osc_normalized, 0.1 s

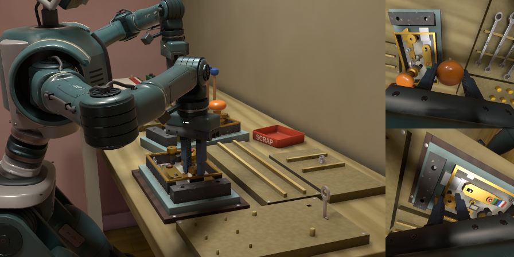R 332 -263 54, 0 0 -100, -76 65 1, 23. L 340 232 148, 0 0 -100, -20 98 0, 51. Base. Camera 201 -1373 460, 11 96 -27, 99 -13 -3

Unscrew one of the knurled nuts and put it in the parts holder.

[0.000, 0.000, 0.000, 0.000, 0.000, -0.028, 0.76, 0.000, 0.000, 0.000, 0.000, 0.000, 0.000, 0.26, 0.000, 0.000, 0.000]
